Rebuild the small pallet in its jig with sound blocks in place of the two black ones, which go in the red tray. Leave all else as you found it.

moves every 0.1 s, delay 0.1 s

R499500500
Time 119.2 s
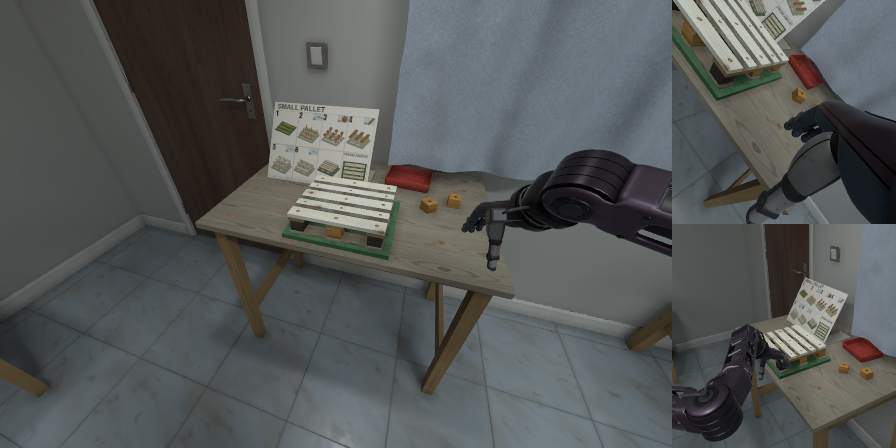C538 R568581334500600500500500600080t513490603i518589604m503590605r489590602l476588586e613542260

hold
Ri501500500r500491501l500498501
R499499499m501500500r500464495l502480506
Ri502500500m502500500r502447473l505455497
Rr502458456l506449473
Rl503469461
Rl502491469
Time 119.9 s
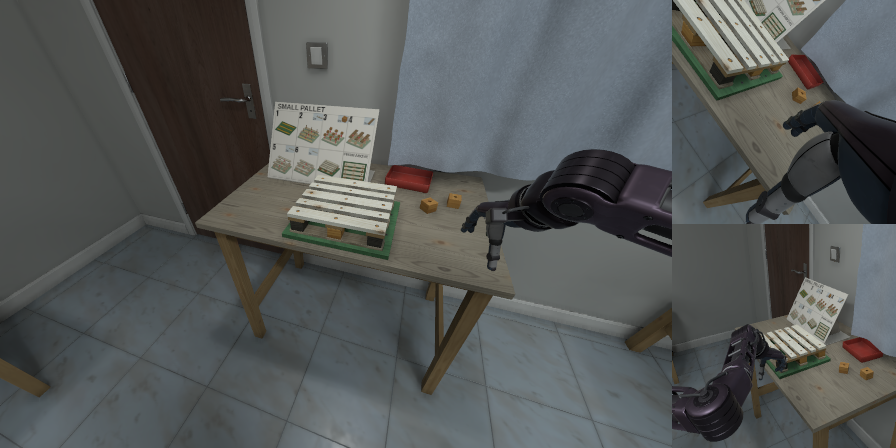C538 R568581334500600500500500600080t513490603i520589604m505590605r491534568l482535573e613542260

Rl500500489
Rr500500496l501500496
Rr500500498 B502502499
Rr500500498 B509507498
Rr500500499l500500499 B518514496
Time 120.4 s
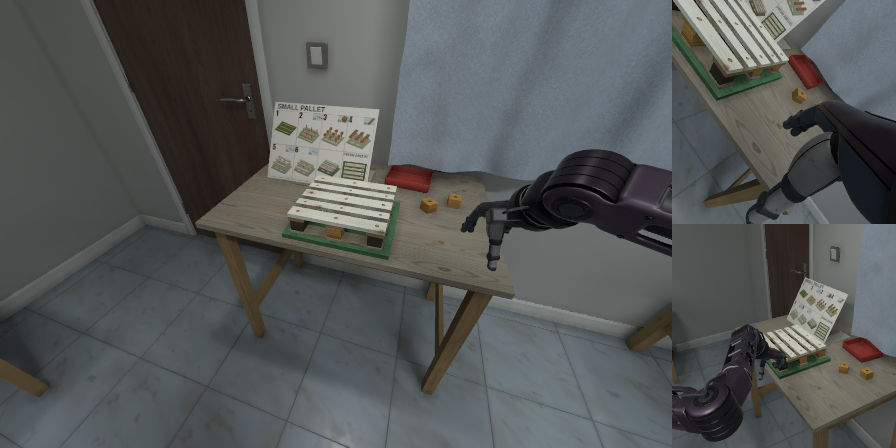C538 R568581334500600500500500600080t513489603i520589604m505590605r491533557l482533551e612542261

B527521495
Rr500500499 B534528493
B541533491
B547538490
B551541489
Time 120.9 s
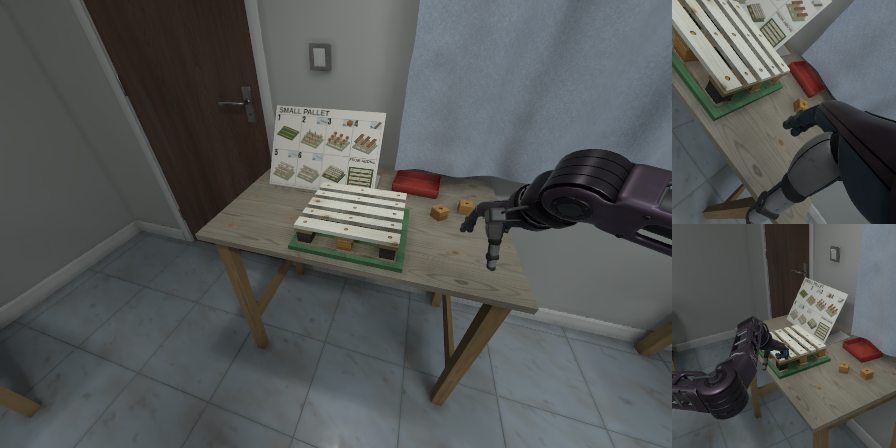C538 R568581334500600500500500600080t513489603i520589604m505590605r491533556l482533550e611542263

B554543488
B555543488
B554542489
B552541489
B548538490
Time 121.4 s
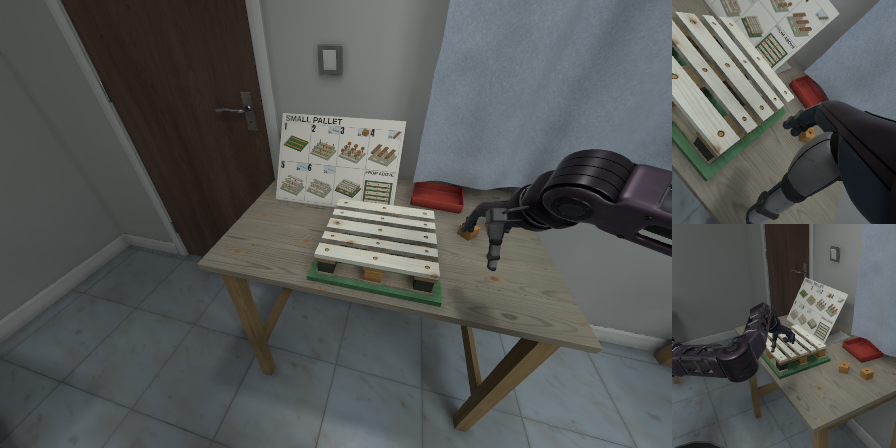C538 R568581334500600500500500600080t513489603i520589604m505590605r491533556l482533550e611542262

B542534491
B536529492
B529523493
B521517495
B511509498
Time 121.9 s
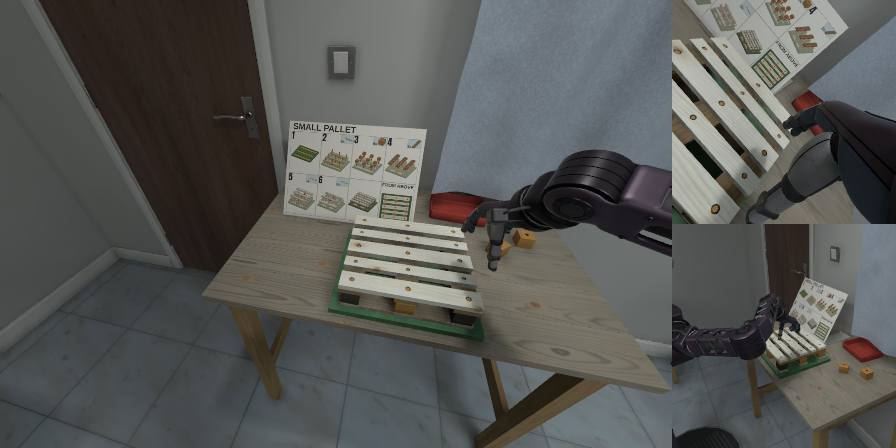C538 R568581334500600500500500600080t513489603i520589604m505590605r491533556l482533550e613542260

hold
hold
hold
hold
hold
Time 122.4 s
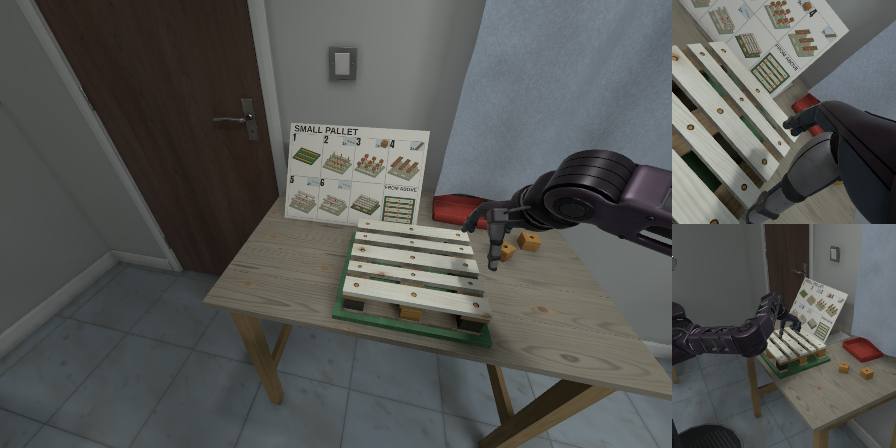C538 R568581334500600500500500600080t513489603i520589604m505590605r491533556l482533550e613542260

R493501513500501500500t500511501i500486501m500488500
R488503528500503500500t500512501
R483510542500505500500t500514501i500488500m500488500
R480516549500506500500t500512500i500491500m500488500
R479520551500507500500t500505500i500495500m500495500e467495545
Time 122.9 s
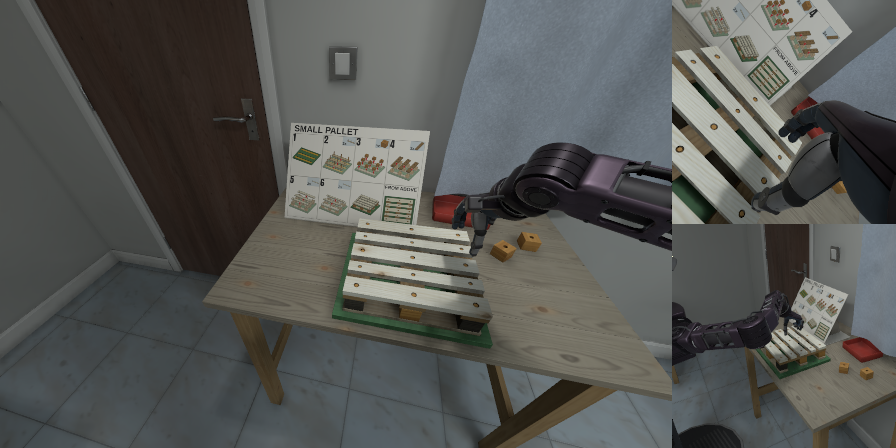C538 R563584346500600499505501600059t513503605i520574605m505576605r491533556l482533550e605539273

R478522551501508500500t500505500i500496500m500495500
R479524550501508500500t500505500
R480527548501508500500t501514499i500494500m500493499r500500498l500500498
R483528540501506500500t500504500i500497500m500497500r500501499l500500499
R487527529501504499500t500497500i500501500m500501500r500501500l500500501
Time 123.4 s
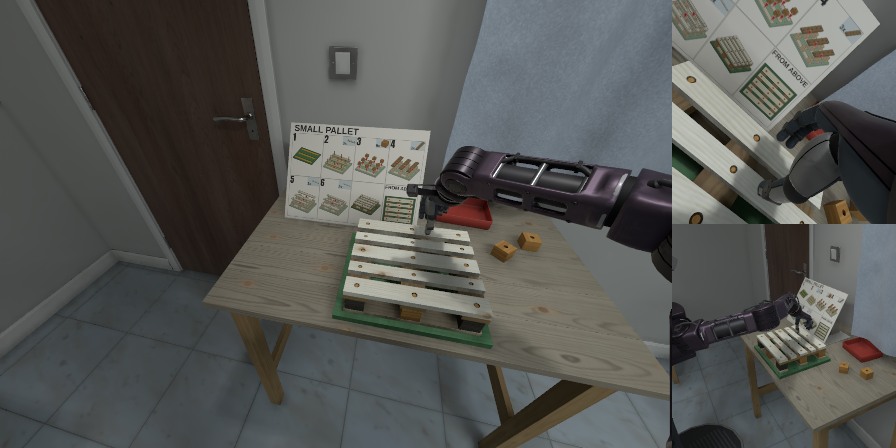C538 R554596371500600499517501598038t513516604i520566605m505567605r491533555l482533549e586543294

R493517515m500502500l500500501
R497506505502501500500
hold
R500499499
hold
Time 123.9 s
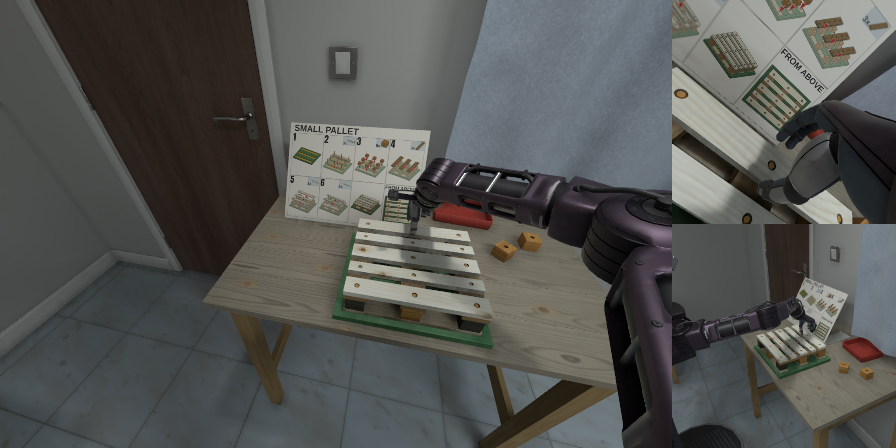C538 R551602377500600500520500598045t513510605i520568605m505568605r491534555l482533550e582546297

R500501500
R501504499
R501508498
R500511498e499501501
R499509499e498501502
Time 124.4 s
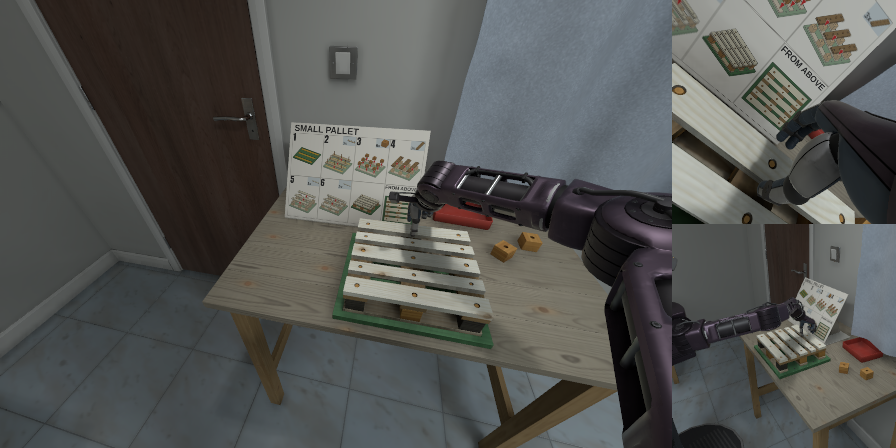C538 R552604377500600500520500598045t513510605i520568605m505568605r491534555l482533550e583547297

hold
R499501499
hold
hold
hold
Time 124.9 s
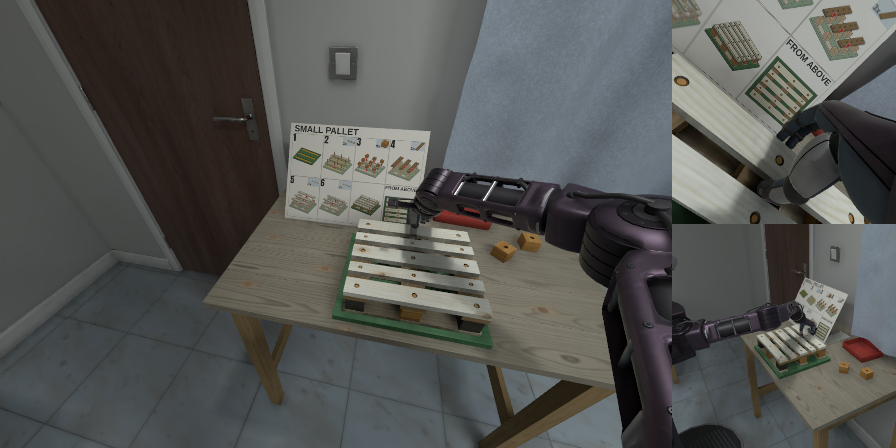C538 R552606377500600500520500598045t513510605i520568605m505568605r491534555l482533550e582547297

hold
R499498499
R499498498
hold
R499499499
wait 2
Rt500506500i500495500m500495500
hold
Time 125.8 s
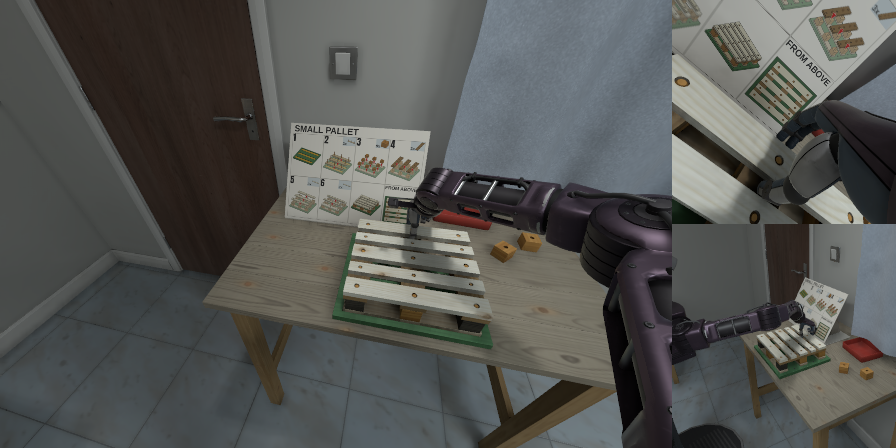C538 R552606377500600500520500598043t513511605i520567605m505567605r491534555l482533550e583547297

Ri500495500m500495500
Rt500500499i500499500m501500500
Rt500508498i500496499m500497499r500500499
Rt501516497i499492499m500493498r500500497l501500498
R499498499t502522495i499489498m499490497
R499490499
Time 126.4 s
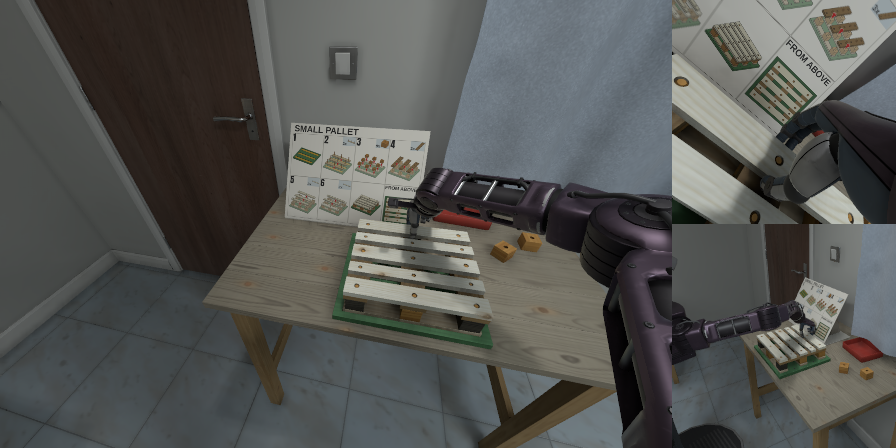C538 R552606377500600500520500598035t513516604i520564605m505564605r492534553l482533548e582547297

R500480498i499489498m499489497r500500498l501500498
R504467496r500500498
R511460492r500500498l500500498
R526466484
R539478476t501521495i499489498m500490498r500500498l500500498e532491472
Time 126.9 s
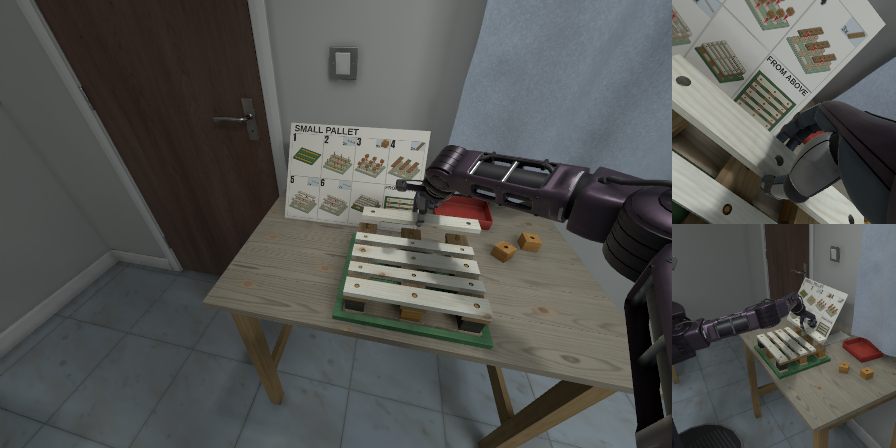C538 R557592374500600500520500598035t513516604i520564605m505563605r492534551l482533546e588541292

R548489471e537496466
R549495470
R548499470m500490497r500501498l500501499
R548501471
R548502471
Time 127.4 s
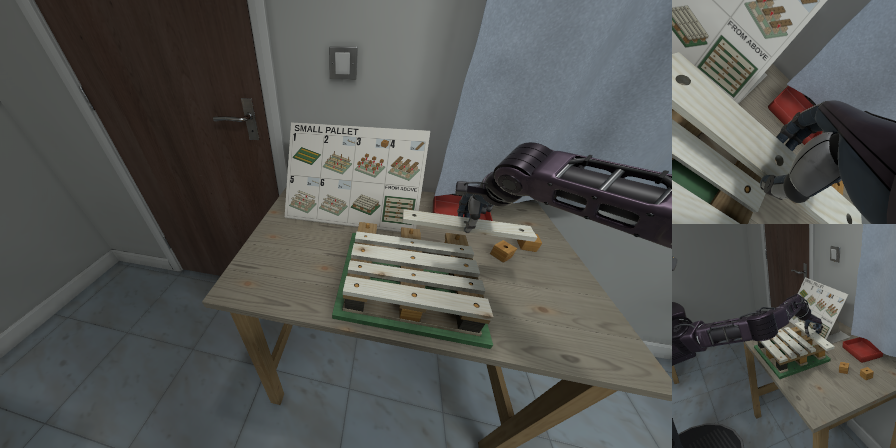C538 R581589360500600501520500598035t513516604i520564605m505563605r492535548l482534544e605542275

R548504471
R548506471
R548508471
R548510471r500501499l500501499
R547513471
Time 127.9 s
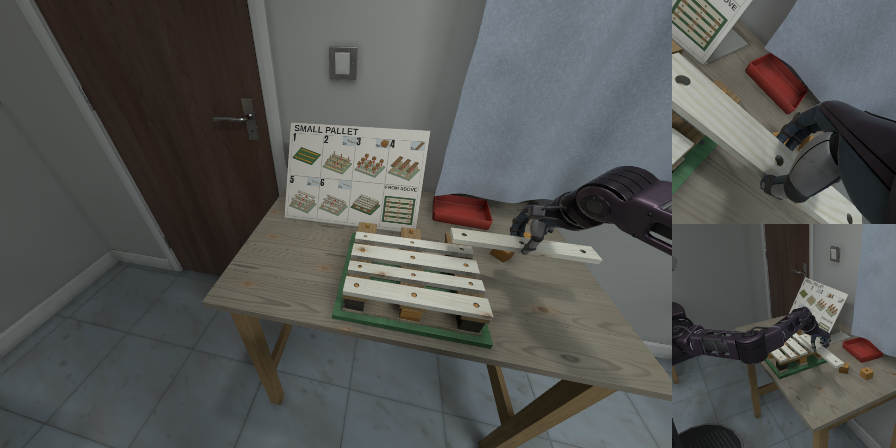C538 R605593346500600500520500598035t513516604i520564605m505563605r492535548l482534543e615550256

R546517473
R542523475
R529535482
R516545489
R506550495
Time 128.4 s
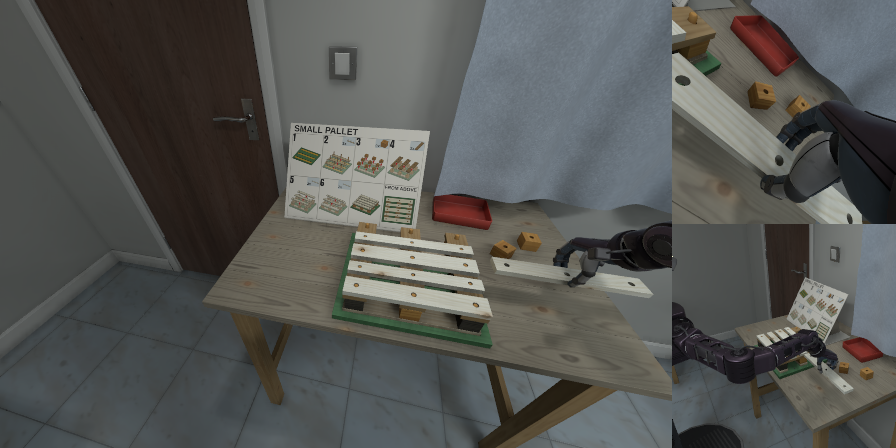C538 R623608336500600500520500598035t513516604i520564605m505563605r492536547l482535543e618557246

R501547498e499504506
R499534500e499502508
R499520500e500502506
R499509499e500502503
hold
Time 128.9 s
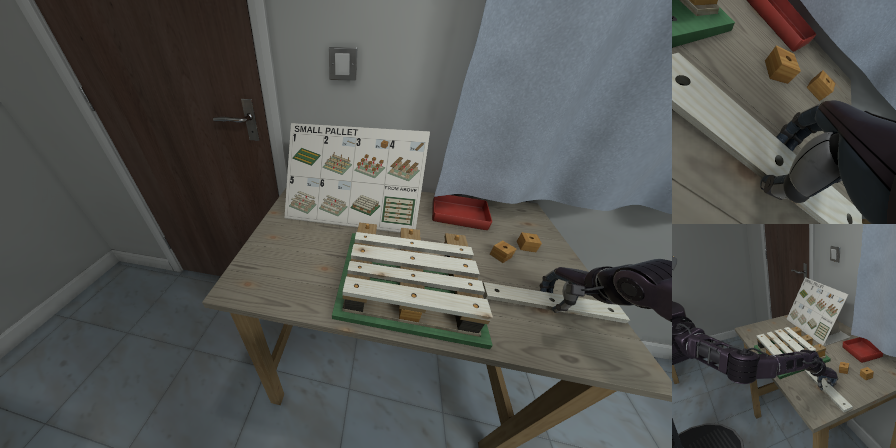C538 R624624335500600500520500598035t513516604i520564605m505563605r492536547l482535543e618559248

hold
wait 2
R499498500t501516497i500492499m500492498
Rt500505499i500497499m500497499
Rt500499500i500501500m500501500
Rt500497500i500503500m500503500
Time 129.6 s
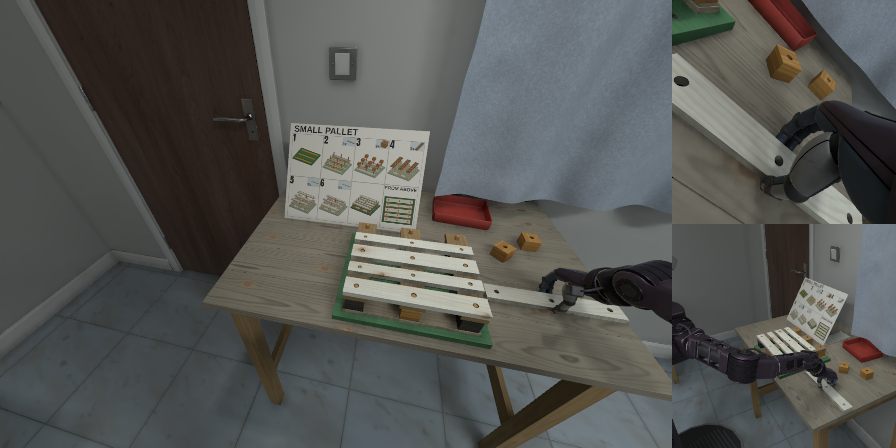C538 R624624335500600500520500598037t513515604i520564605m505564605r492536547l482535543e618559248

Rt500496500i500505500m500505500
R498497500t500495500i500505500m500505500r500500503l500500502
R497486500t500497500i500502500m500502500r500499503l500499503
R494474502r500498506l501498505
R483465506r500500504l500499503
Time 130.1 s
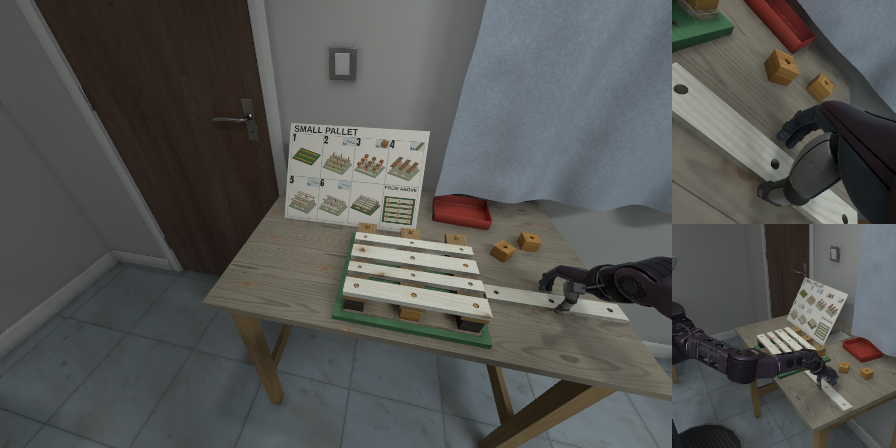C538 R623619335500600500520500598046t513510604i520569605m505569605r492534551l482533546e618558247

R470462511r500500503l500500503
R459465516r500500502
R454471518l501500502
R451477519r500499502e492486525
R449481519e489483530
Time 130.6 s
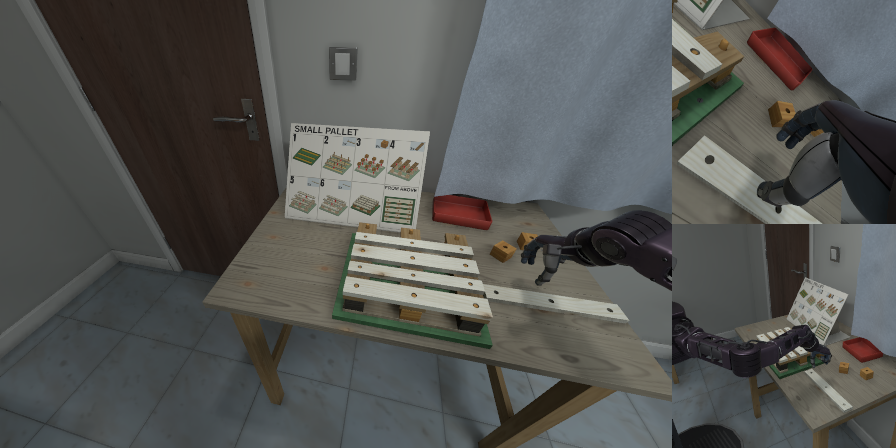C538 R604603343500600500520500598046t513510604i520569605m505569605r492534555l482533550e616554254

R448484520
R447487520
R447489520
R446491520
R446493520e474486537
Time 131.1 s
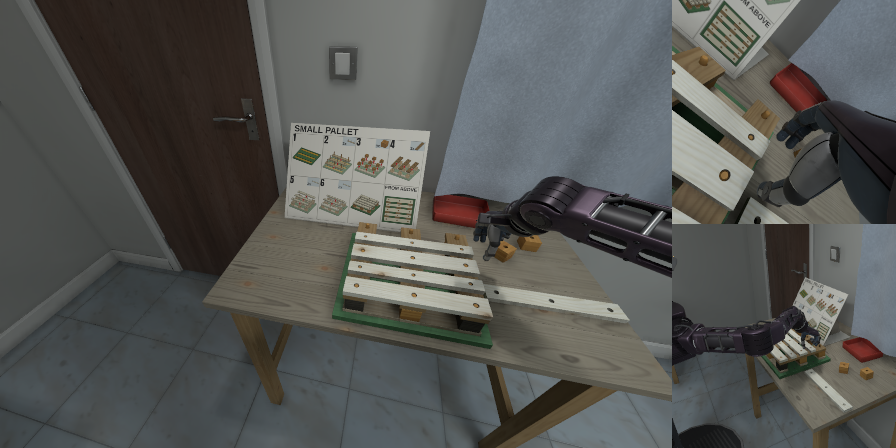C538 R578597353500600500520500598046t513510604i520569605m505569605r492533556l482533550e608546271

R447496520500500500500
R448500520
R448505519
R457512516
R468516511
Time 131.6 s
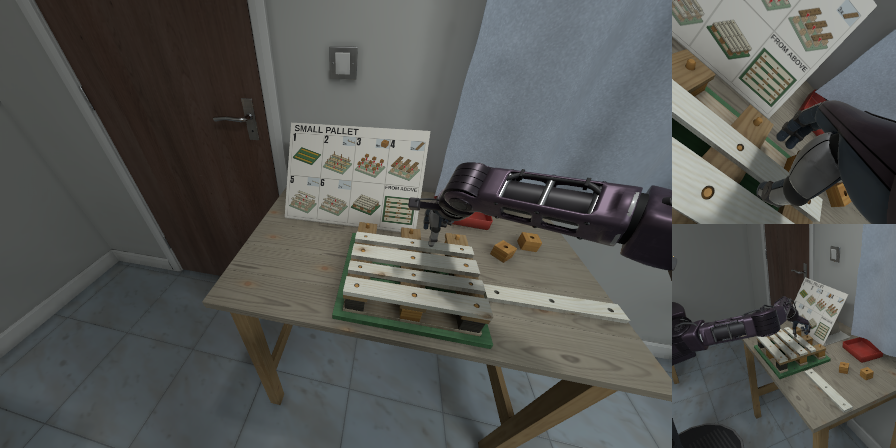C538 R553598363500600500520500598046t513510604i520569605m505569605r492533556l482533550e593543289

R483512505e487501511
Re495499504
R499499499
hold
hold
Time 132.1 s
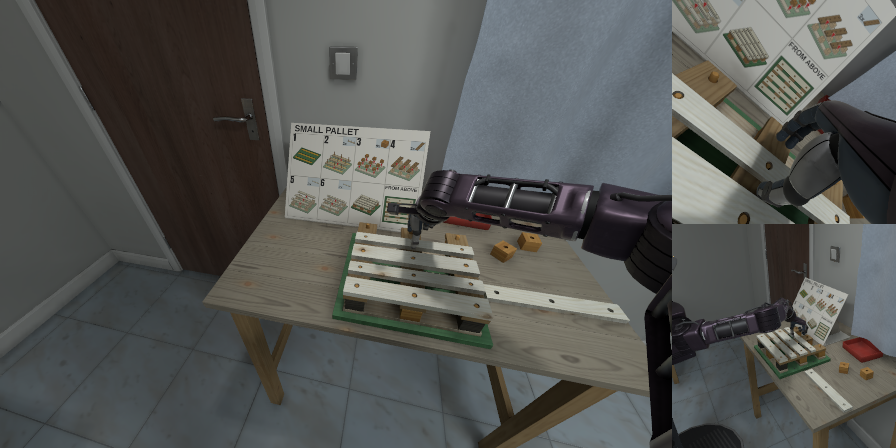C538 R549601364500600500520500598046t513510604i520569605m505569605r492533556l482533550e589544292

hold
R500501499t500505500i500495500m500495500
R500503499
R500506499t500505500i500495500m500495500
R499508499t500503500i500499500m500499500
R499509499t500510499i500495499m500496499r500501498l500500499
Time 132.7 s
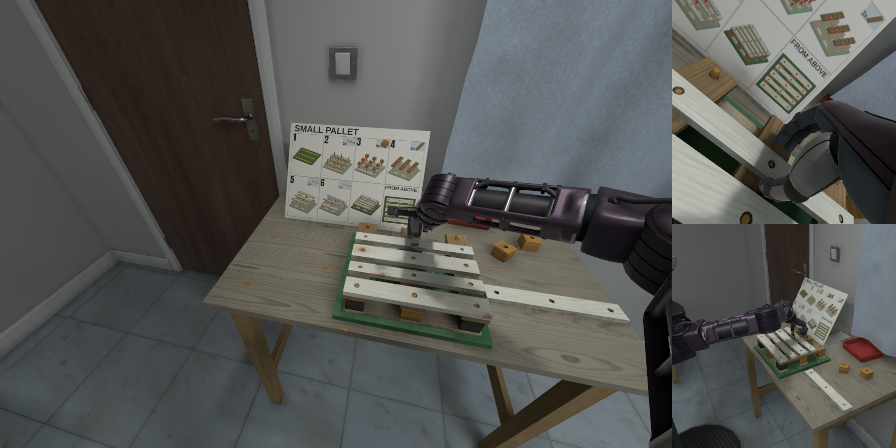C538 R549604364500600500520500598036t513515604i520564605m505563605r492533556l482533550e590545292

R499508499t500503500i500498500m500498500r500501500l500499500
R499506499t500499500i500500501m500500501
R499502499i500502500m500501500l500500501
Ri500501500m500501500
hold
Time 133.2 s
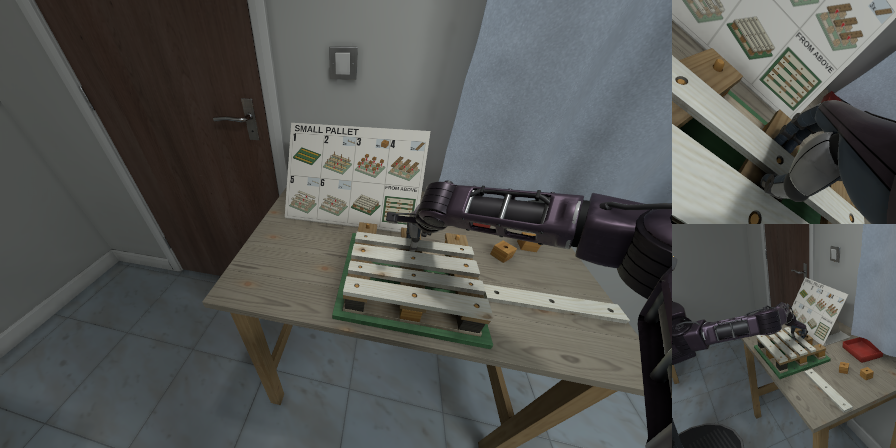C538 R549606364500600500520500598034t513516604i520563605m505563605r492534555l482533550e590547292

hold
Rt500505500i500495500m500495500
hold
Ri500494500m500495500
Rt500504500i500494500m500495500
Ri500498499m500498499
Rt501512497i499495498m500495498r500500498l500500498
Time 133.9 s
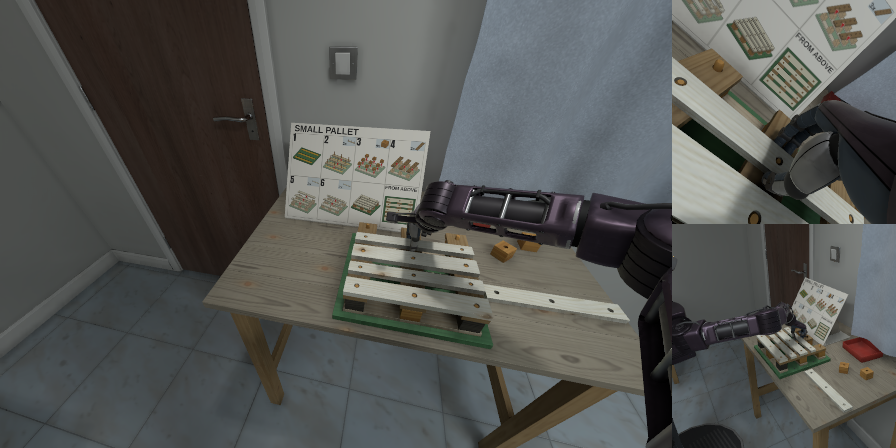C538 R549606364500600500520500598025t513519605i520557606m505557606r492534555l482533550e590547292

Rt502520494i499492497m500492496
Rt502521493i499491497m500491496r500500497l501500498
R499494499t502521493i499489497m499490496l501500498
R499486499r499500498
R496473499r499500498l500500498
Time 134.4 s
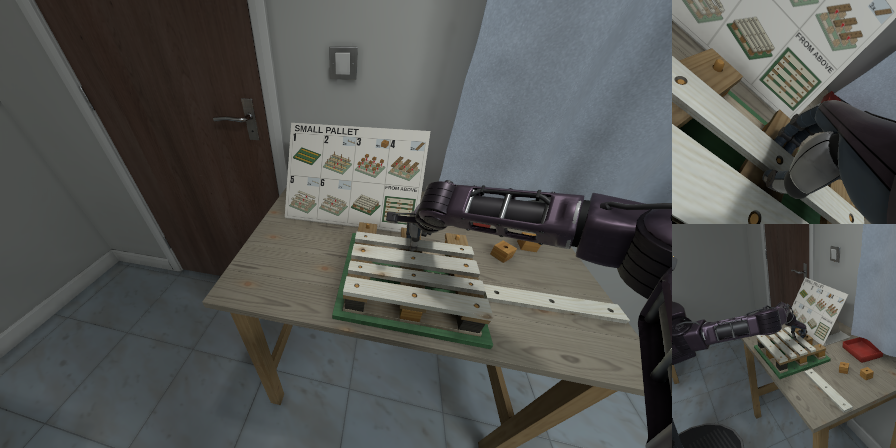C538 R549605364500600500520500598023t513522604i520557605m505557605r492534552l483533547e590546292

R489461499r500500498l500500498
R476458500e485477505
R460467501r500500498l500500498e474479512
R448477502e465484517
R443486501e460488519
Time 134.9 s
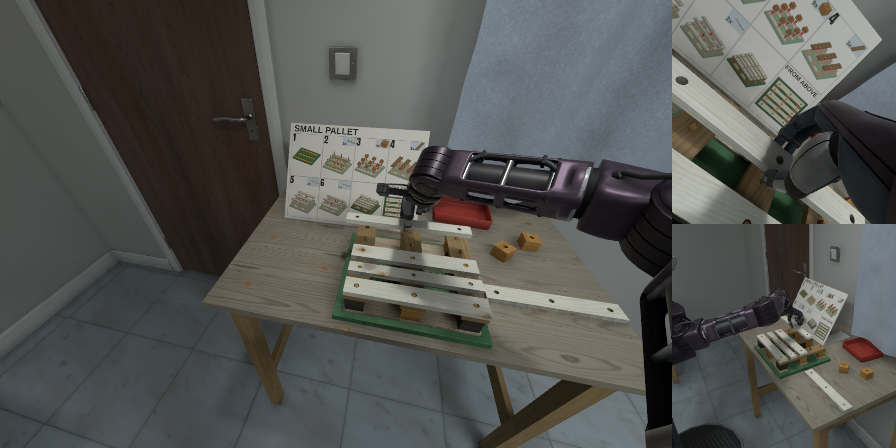C538 R538589365500600500520500598023t513522604i520557605m505557605r492534550l482533545e581537296

R441490501r500501498l500501499e454484517
R441494501e452486515
R441497501e451494514
R441501501e448496512
R442505501e446497508
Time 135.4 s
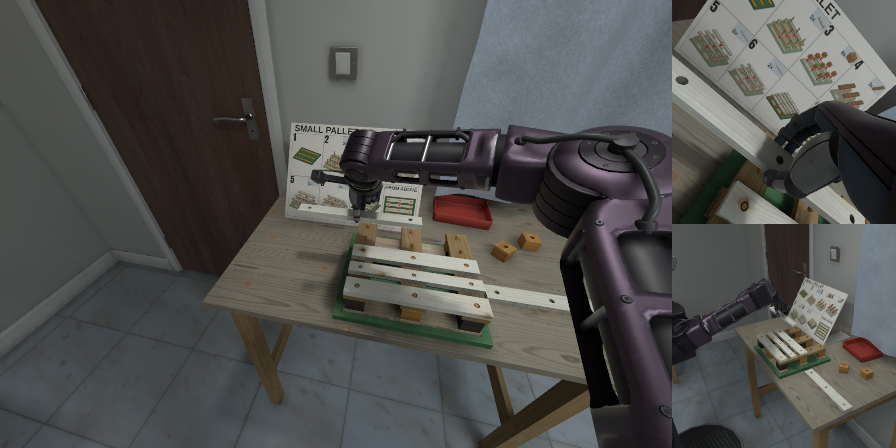C538 R509585366500600500520500598023t513522604i520557605m505557605r492535548l482534543e557532303

R442508501e446504507
R443514500e448514506
R446520501e452528507
R450528501e457540506
R456537500e461548504
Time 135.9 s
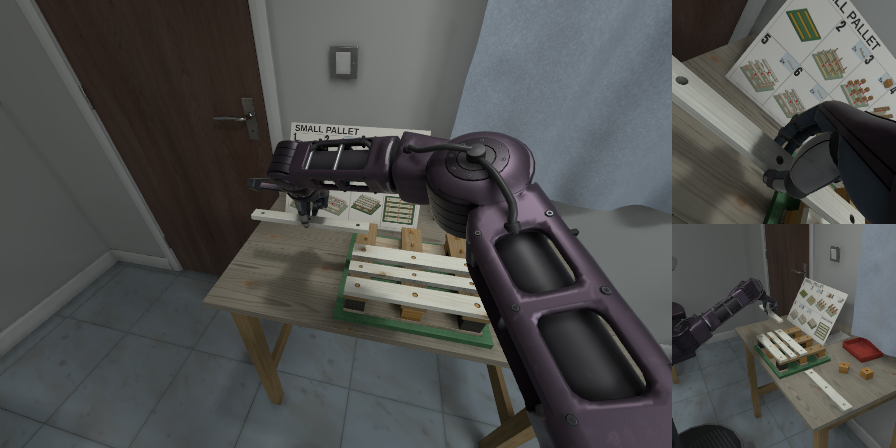C538 R481592367500600500520500598023t513522604i520557605m505557605r492535548l482534543e531541306

R468546500e470549501
R481552500e481550500
R492552500e489546499
R498546499e495539498
R500535499e496529498
